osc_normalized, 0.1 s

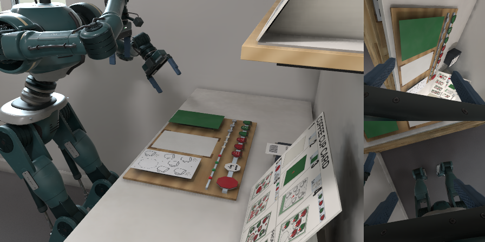R 285 46 282, 0 0 -100, 0 -100 0, 110. L 415 206 163, 69 -30 -66, 67 -8 74, 110. Base. Camera 857 -1116 588, -25 88 -39, 96 29 3

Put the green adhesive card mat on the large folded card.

[0.000, 0.000, 0.000, 0.000, 0.000, 0.000, -1.00, 0.009, -0.032, 0.007, -0.033, -0.018, 0.010, -1.00, 0.000, 0.000, 0.000]
